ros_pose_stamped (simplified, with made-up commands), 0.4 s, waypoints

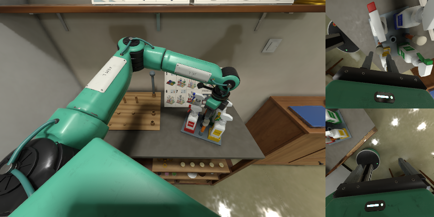R 452 -368 1293, 0 0 -100, 0 -100 0, 110. L 563 5 1062, 0 1 -100, 95 -32 0, 40. Base. Head 29 46. Camera 126 37 1488, 61 34 -72, 49 -87 0
right_pose: {position: {x: 0.4517, y: -0.3678, z: 1.2926}, orientation: {x: -1.000, y: 0.000, z: 0.001, w: 0.001}}
right_gripper: {position: 0.1100}
left_pose: {position: {x: 0.5630, y: 0.0049, z: 1.0619}, orientation: {x: -0.814, y: -0.581, z: -0.005, w: 0.004}}
left_gripper: {position: 0.0399}
base: {forward: 0.0000, left: 0.0000, turn_left: 0.000}
head: {pan: 0.508, tilt: 0.799}

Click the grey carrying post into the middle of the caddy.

right_pose: {position: {x: 0.4514, y: -0.3679, z: 1.2927}, orientation: {x: -1.000, y: 0.000, z: 0.002, w: 0.001}}
left_pose: {position: {x: 0.5772, y: 0.0684, z: 1.1192}, orientation: {x: -0.805, y: -0.593, z: -0.002, w: 0.004}}
left_gripper: {position: 0.0489}
base: {forward: 0.0001, left: 0.0000, turn_left: 0.000}
